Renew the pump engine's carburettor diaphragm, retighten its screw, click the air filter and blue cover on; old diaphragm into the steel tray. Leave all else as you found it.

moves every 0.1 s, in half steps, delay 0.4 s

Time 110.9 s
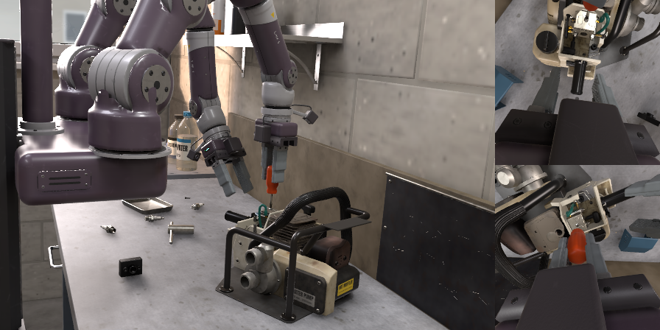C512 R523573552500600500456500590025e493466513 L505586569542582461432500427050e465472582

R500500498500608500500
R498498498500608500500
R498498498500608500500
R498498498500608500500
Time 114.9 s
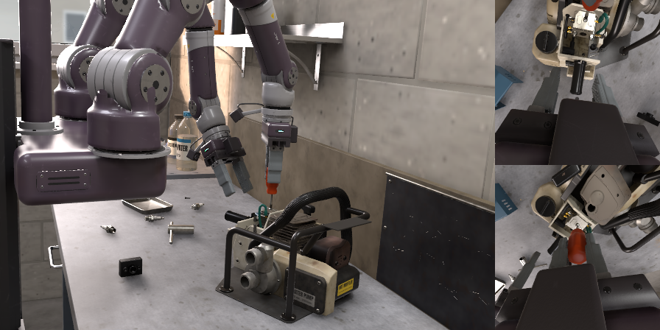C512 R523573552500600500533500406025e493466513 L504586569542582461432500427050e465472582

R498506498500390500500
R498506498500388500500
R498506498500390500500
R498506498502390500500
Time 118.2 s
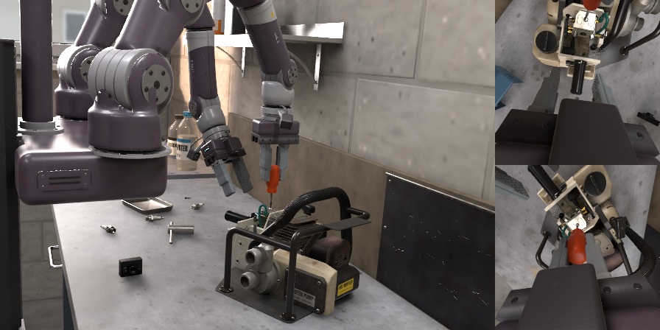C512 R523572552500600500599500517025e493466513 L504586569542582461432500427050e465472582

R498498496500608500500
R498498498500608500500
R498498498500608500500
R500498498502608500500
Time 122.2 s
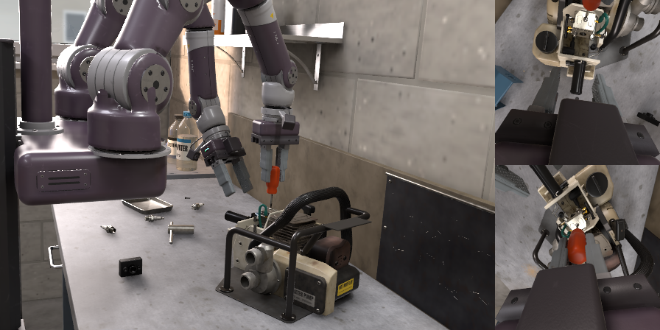C512 R523572552500600500580500560025e493467513 L504586569542582461432500427050e465472582

R498506498500388500500
R498506498500388500500
R498506498500396502500
R498506498500434502500
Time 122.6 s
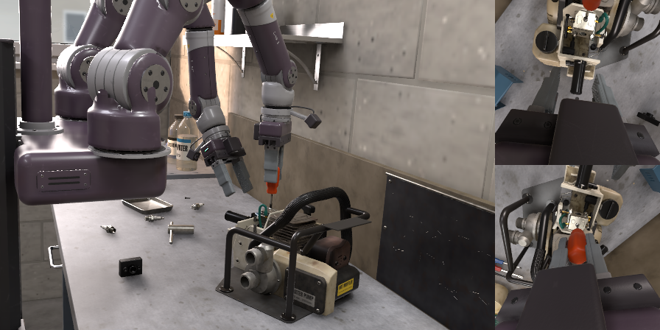C512 R523572552500600500511500599025e493467513 L504586569542582461432500427050e465472582

hold
hold
hold
R498502496
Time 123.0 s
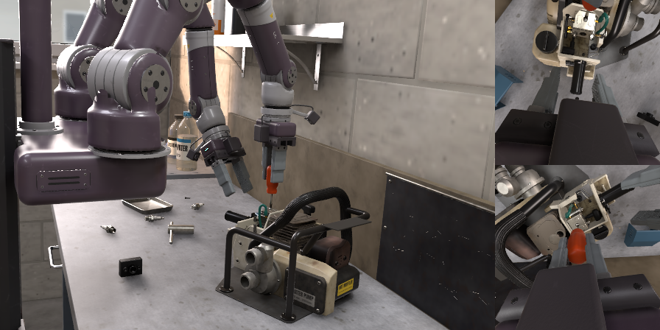C512 R523572552500600499439500579025e493467513 L504586569542582461432500427050e465472582

R498496498500506500500
R498496498500544500500
R498496498500586500500
R498498496500604500500
R498498496500606498500
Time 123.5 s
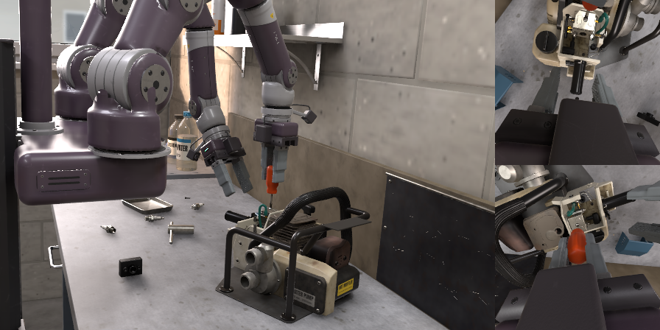C512 R523572552500600500437500577025e493467513 L504586569542582461432500427050e465472582

R498498498500608498500
R498498498500610500500
R498498498502608500500
R500498498502608500500
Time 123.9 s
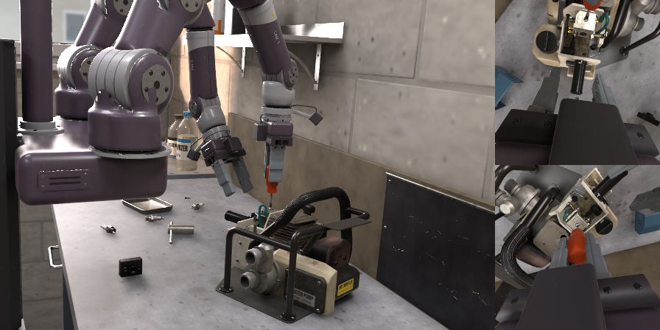C512 R523572552500600500495500600025e493466512 L504586569542582461432500427050e465472582

R498498498500610500500
R498500498500610500500
R498500498500608500500
R498498498500608500500
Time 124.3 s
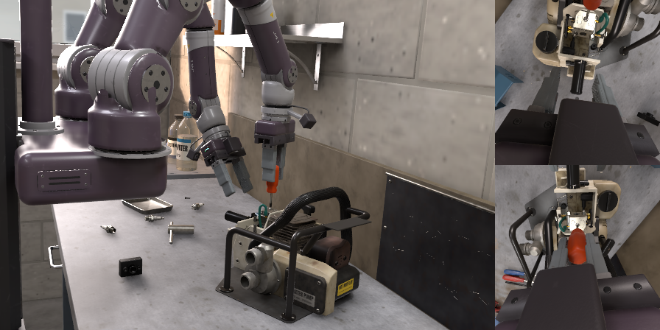C512 R523572552500600500570500572025e493466512 L505586569542582461432500427050e465472582

R498498498500608500500
R500498498502608500500
R500498496502608500500
R498498496500608500500
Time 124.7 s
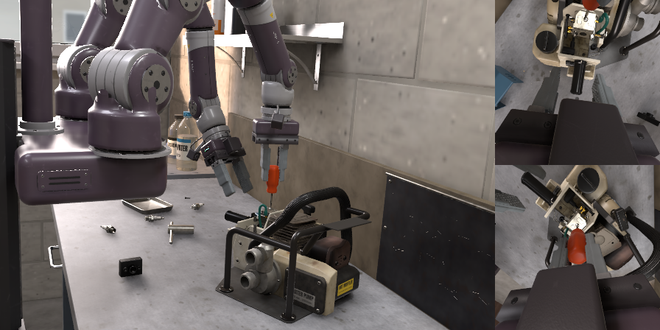C512 R523572552500600500600500497025e493467513 L504586569542582461432500427050e465472582

R498498498500610500500
R498498500502608500500
R498498498502608500500
R498498498500610500500
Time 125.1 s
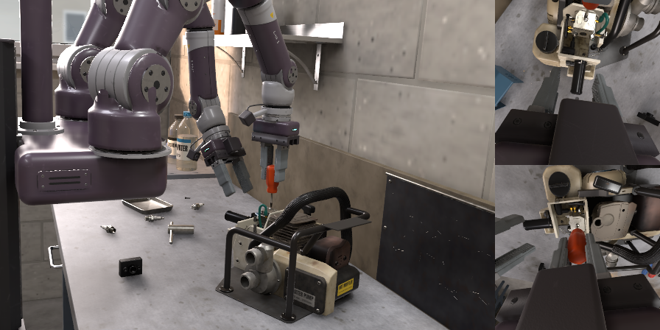C512 R523572552500600500565500424025e493466512 L504586569542582461432500427050e465472582

R500498498500608500500
R500498498500608500500
R498498498502610500500
R498498498502610498500
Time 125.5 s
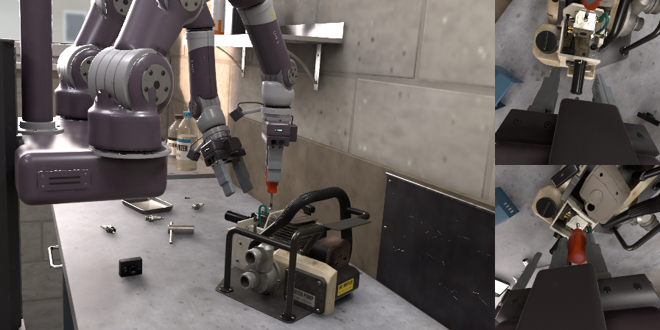C512 R523572552500600500488500401025e493467512 L504586569542582461432500427050e465472582

R498498496500608498500
R498498498500608500500
R498498498500608500500
R500500498500600500500
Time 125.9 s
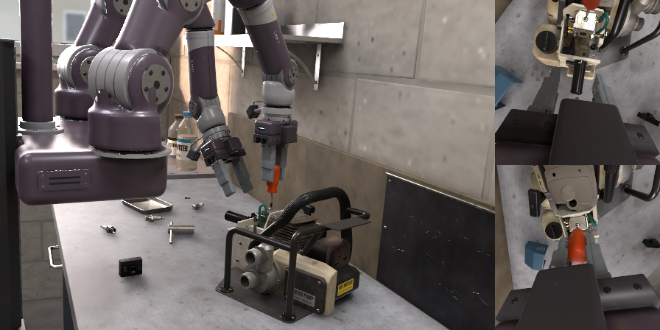C512 R523572552500600500418500442025e493466512 L505586569542582461432500427050e465472582

R500504498500562500500
R498506498500514500500
R498506498500456498500
R498506498500412500500
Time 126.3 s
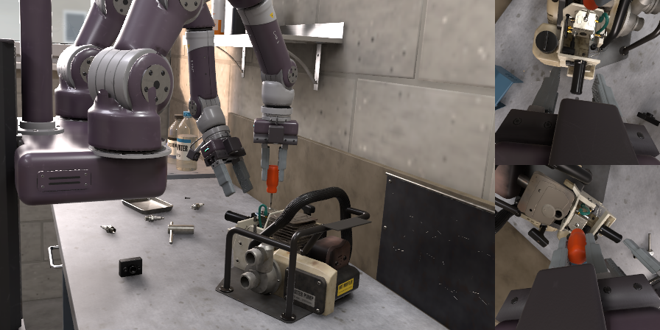C512 R523572552500600500402500520025e493467512 L504586569542582461432500427050e465472582

R498506498500394500500
R498506496500390500500
R498506496500388500500
R500506498500390502500
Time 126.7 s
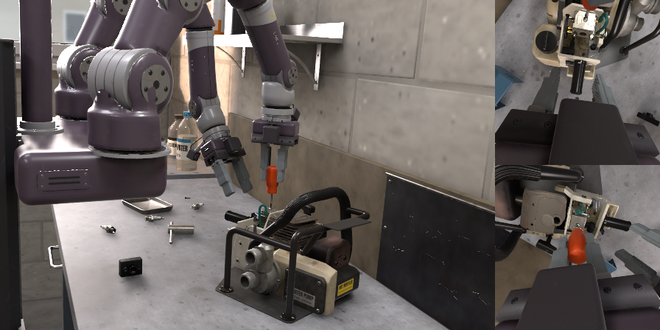C512 R523572552501600500401501514025e493467513 L504586569542582461432500427050e465472582

R500506498500390500500
R498506498500388500500
R498506498500388498500
R498506498500388500500
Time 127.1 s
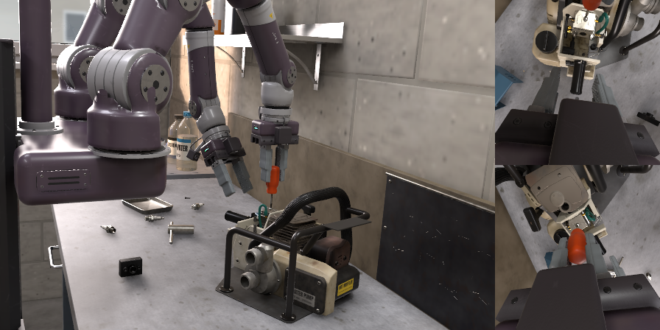C512 R523572552500600500422500438025e493467513 L504586569542582461432500427050e465472582

R500506498500388500500
R500506498500390500500
R498506498500390498500
R498506498500388498500
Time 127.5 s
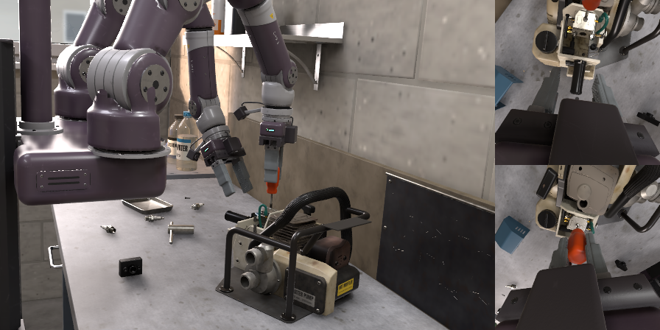C512 R523572552500600500493500400025e493467512 L504586569542582461432500427050e465472582

R498506498500388500500
R500506498500388500500
R498506498500388500500
R498506498500388500500
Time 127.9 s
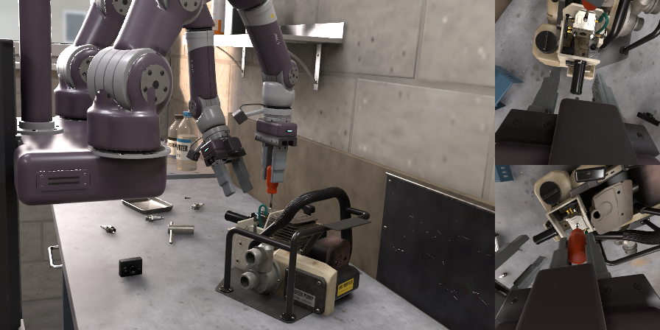C512 R523572552500600500568500427025e493467513 L504586569542582461432500427050e465472582

R498506498500388500500
R498506498502390500500
R498506498502390500500
R498506498502388500500
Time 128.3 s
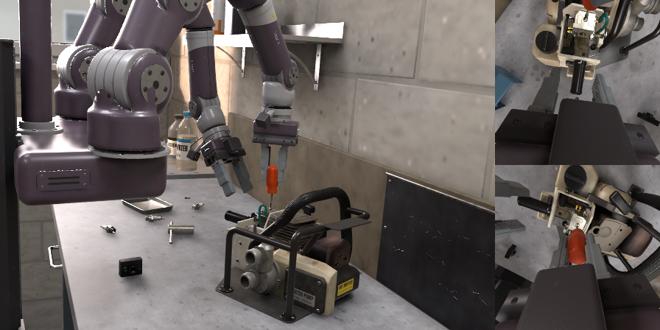C512 R523572552499600500600501502025e493467513 L504586569542582461432500427050e465472582

R498506498500388500500
R498506498500390498500
R498506498500388500500
R498506498502388500500
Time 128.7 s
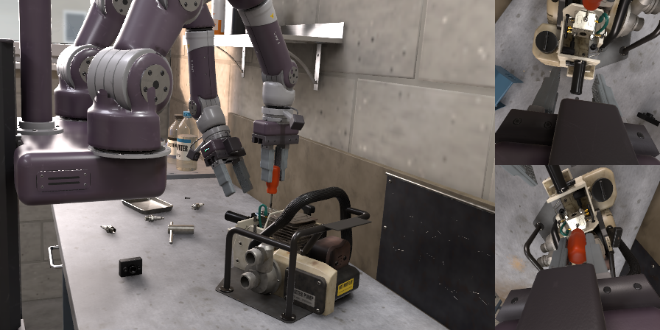C512 R523572552499600500567501575025e493467513 L504586569542582461432500427050e465472582

R498506498502390500500
R498506498500396500500
R498506498500434500500
hold
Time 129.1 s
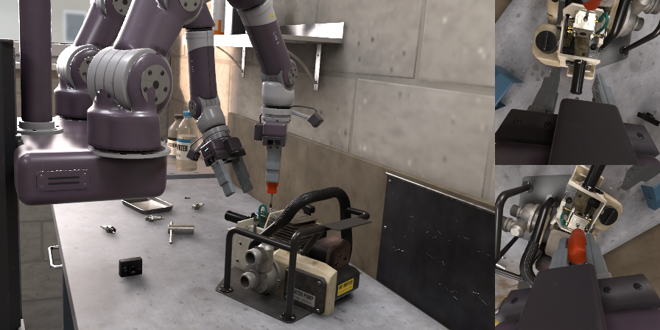C512 R523572552500600499490501599025e493467513 L504586569542582461432500427050e465472582

hold
hold
R498502498
R498496498500506500500
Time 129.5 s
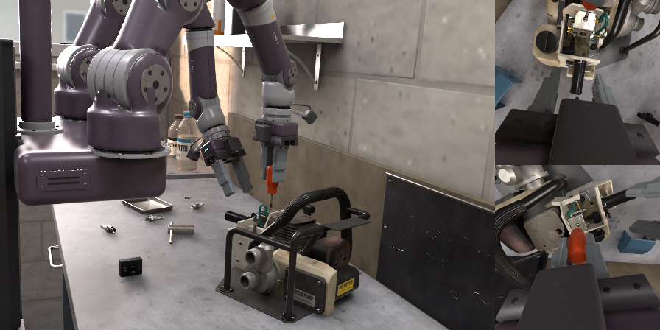C512 R523572552500600499436500577025e493467513 L504586569542582461432500427050e465472582

R498496498500544500500
R498496498500584500500
R496496496500602500500
R498498496500608498500
R498498498500610498500
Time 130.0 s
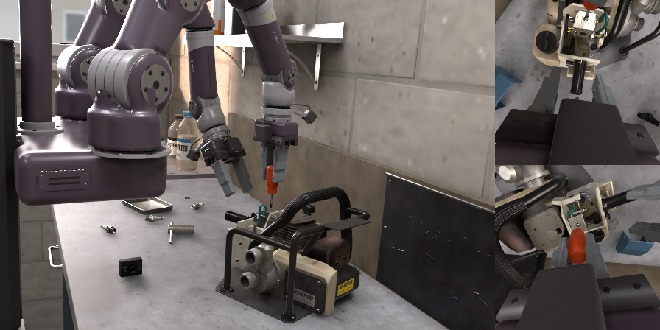C512 R523572552500600500442500581025e493467512 L505586569542582461432500427050e465472582

R498498498500608500500
R498498498502608500500
R500500498502610500500
R498498498500610500500
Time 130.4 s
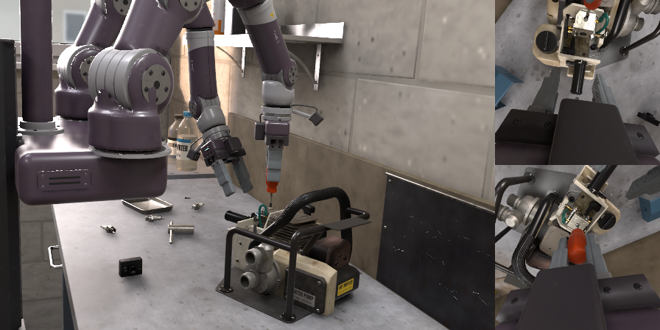C512 R523572552500600500516500599025e493467512 L504586569542582461432500427050e465472582

R498498498500608500500
R498498498500608500500
R498498498500608500500
R500498498500608500500
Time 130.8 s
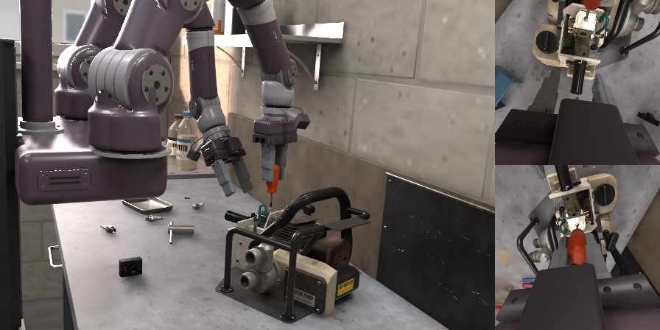C512 R523572552500600500584500555025e493467512 L505586569542582461432500427050e465472582

R500498498502608500500
R498498498502610500500
R498498496500608500500
R498498496500608500500
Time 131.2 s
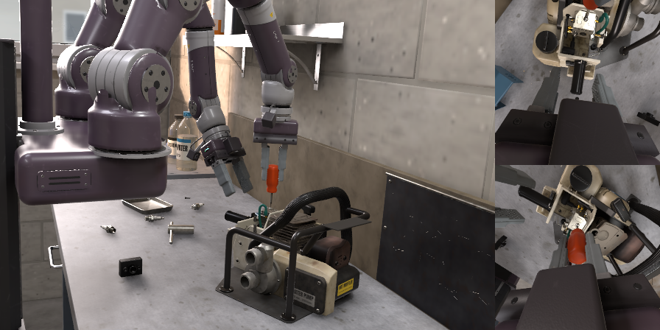C512 R523572552500600500597500476025e493467512 L504586569542582461432500427050e465472582

R498500498502610500500
R498500498502608500500
R498498498500608500500
R498498498500608500500
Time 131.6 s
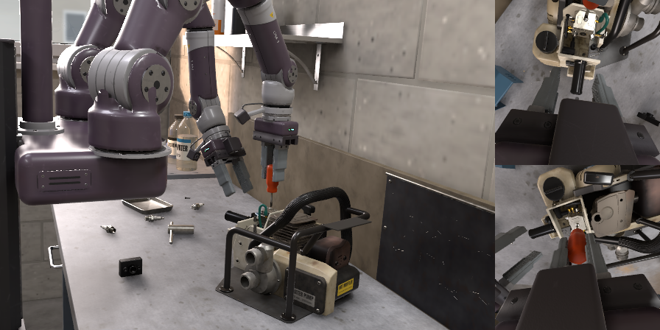C512 R523572552500600500548500412025e493467512 L504586569542582461432500427050e465472582

R498498498500608500500
R500498498500608500500
R500498498500608498500
R498498498502608498500e502494504 Le498500500
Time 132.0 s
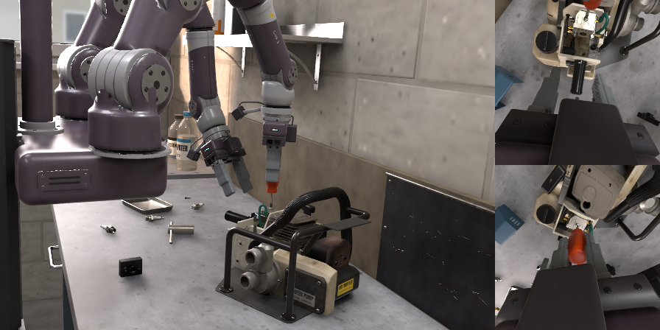C512 R523572552500600500468500405025e493467512 L505586569542582461432500427050e465472582

R498498498502608500500
R498498498500608500500
R498500496500600500500
R498502498500564498500
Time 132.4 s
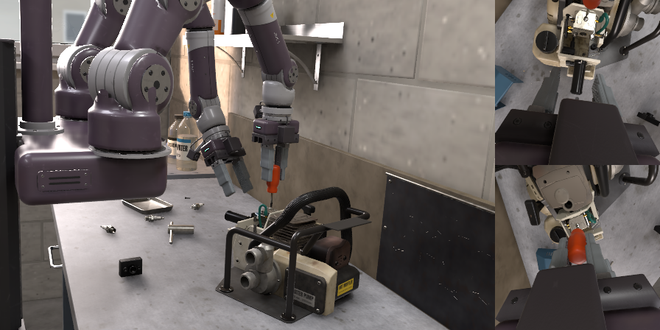C512 R523572552500600500409500459025e493466512 L505586569542582461432500427050e465472582

R498506498500514500500
R498506498500456500500
R498506498500412500500
R498506498500394500500
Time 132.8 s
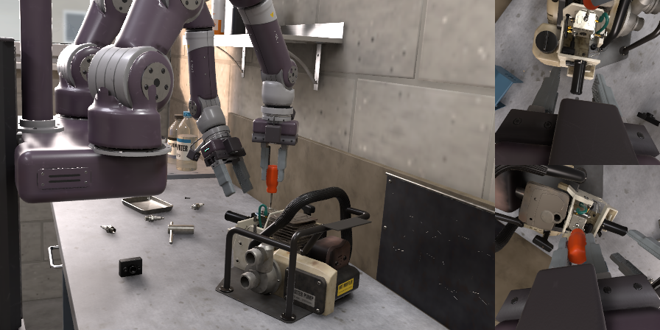C512 R523572552500600500406500533025e493466513 L505586569542582461432500427050e465472582

R500506498500390502500
R500506498500390502500
R498506498500388500500
R498506498500388500500
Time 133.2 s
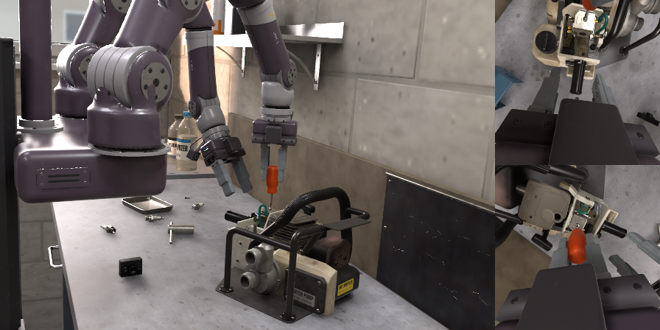C512 R523572552501600500400501494025e493466513 L504586569542582461432500427050e465472582

R498506498500390500500
R498506498500390500500
R498506498500388500500
R498506498500388500500
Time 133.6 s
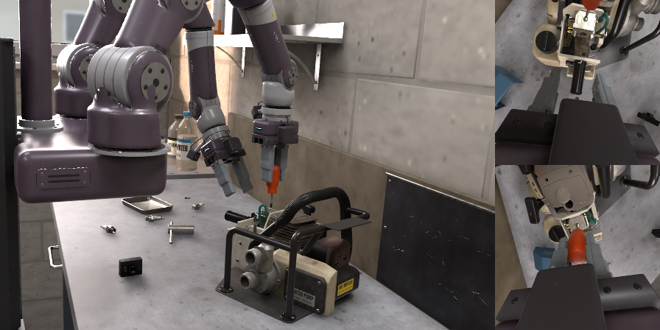C512 R523572552500600500436500423025e493467513 L504586569542582461432500427050e465472582

R500506498500390500500
R500506498500390500500
R498506498500388500500
R498506498500388500500
